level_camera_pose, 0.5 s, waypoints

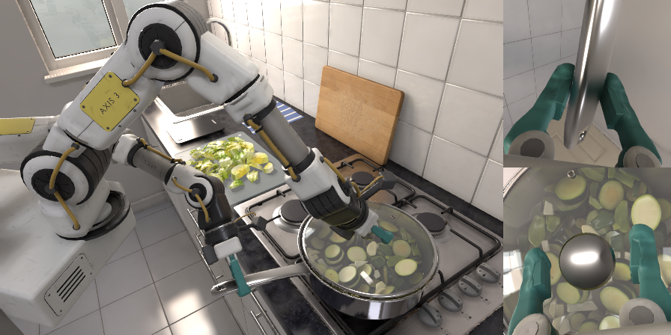R 186 486 470, 54 76 36, 55 0 -83, 66. L -72 530 380, 31 70 -64, 23 -71 -66, 18. Camera 647, -6 57 82, 99 10 0
R546621368554576536555500417066 L482633345531570436523429434018

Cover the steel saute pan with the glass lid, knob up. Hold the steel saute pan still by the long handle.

R545615366554576536555501416072 L482632345531571436523429433058
